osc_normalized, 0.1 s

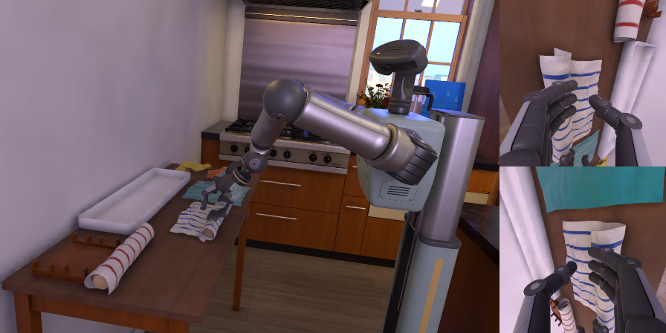R 616 -98 79, 60 0 -80, -80 0 -60, 17, tips 0 -18 145, 23 17 146, 0 16 147, -23 16 147. L 612 76 81, 61 -1 -79, 79 0 61, 18, tips 0 19 145, 23 -17 147, 0 -17 147, -23 -16 147. Base. Camera 355 1157 545, 12 -96 -27, -99 -14 8

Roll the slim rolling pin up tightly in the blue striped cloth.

[0.000, 0.000, -0.021, -0.005, -0.044, -0.002, 0.89, 0.000, 0.045, -0.011, 0.000, -0.026, 0.000, 0.000, -0.027, -0.006, 0.000, -0.026, 0.000, 0.003, 0.000, -0.020, -0.008, -0.040, 0.000, 0.78, 0.000, 0.026, 0.013, 0.000, -0.007, 0.006, 0.000, -0.007, 0.006, 0.000, -0.011, 0.007, 0.000, 0.000, 0.000]
